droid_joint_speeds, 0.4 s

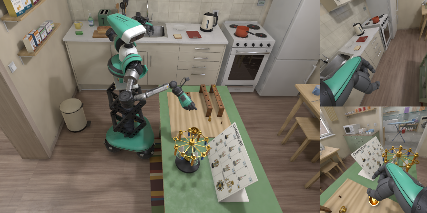R joints 119 123 -105 126 37 -73 118, 372 -602 283, 69 -6 -72, -10 -100 0, 19, tips 15 23 125, 15 71 125, 6 43 74, -10 40 66, -21 39 59. L joints 122 113 -78 134 88 -90 54, 327 405 380, 13 -22 -97, -87 -50 0, 16, tips 15 -25 124, 15 -69 126, 6 -43 74, -10 -40 66, -22 -39 59. Torso joints 289. Base. Camera -218 -1558 1278, 24 69 -68, 95 -29 4

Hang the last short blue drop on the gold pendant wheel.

[0.00, -0.46, -0.33, 0.08, -0.23, 0.06, 0.54, 0.80, 0.000, 0.000, 0.000, 0.000, 0.000, 0.000, 0.000, 0.000, 0.000, 0.000, 0.000, 0.000, 0.000, 0.000, 0.000, 0.00, 0.00, 0.00, 0.00, 0.00, 0.00, 0.00, 0.83, 0.000, 0.000, 0.000, 0.000, 0.000, 0.000, 0.000, 0.000, 0.000, 0.000, 0.000, 0.000, 0.000, 0.000, 0.000, -0.002, 0.000, 0.000, 0.000]
